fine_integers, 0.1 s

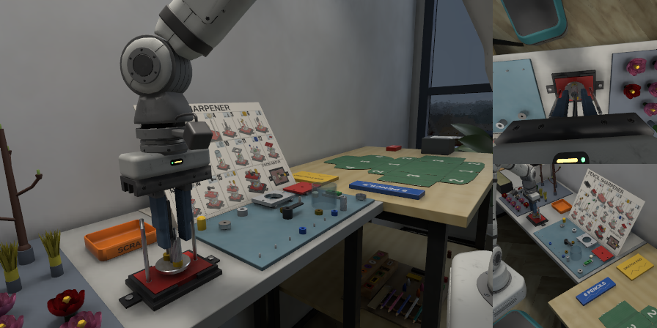R 493 209 76, 0 0 -100, 18 98 0, 23. Camera 184 458 245, 57 -80 -19, -82 -58 -5
49335,20927,7576,2760,31249,-31,2268

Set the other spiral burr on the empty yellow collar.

49263,20744,11956,2761,31228,0,2268
